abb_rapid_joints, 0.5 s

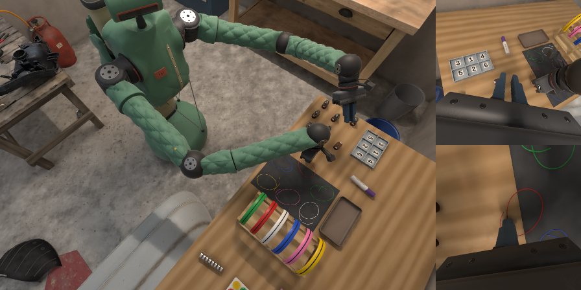R joints 82 9 -71 66 -114 95 53, 970 88 814, 19 0 -98, 0 -100 0, 0. L joints 75 39 -47 87 -110 75 3, 994 246 998, 61 -39 -69, -56 -83 -3, 13. Torso joints 444. Base. Camera 908 -454 1779, -29 31 -91, 76 65 -2
T_ROB_R: MoveAbsJ [82.0,9.0,-71.4,66.4,-114.0,95.3,53.3], vmax, fine, tool0;
T_ROB_R: g_MoveTo 0.0;
T_ROB_L: MoveAbsJ [74.6,39.5,-47.3,87.0,-110.5,74.9,2.9], vmax, fine, tool0;
T_ROB_L: g_MoveTo 13.0;
Set_torso [443.8];
Set_base [0.0,0.0,0.0];

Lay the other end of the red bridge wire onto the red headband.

T_ROB_R: MoveAbsJ [84.8,12.5,-73.0,71.7,-115.7,92.0,39.1], vmax, fine, tool0;
T_ROB_L: MoveAbsJ [74.9,38.3,-49.1,87.7,-111.4,77.4,5.0], vmax, fine, tool0;
Set_base [0.0,-0.1,0.0];
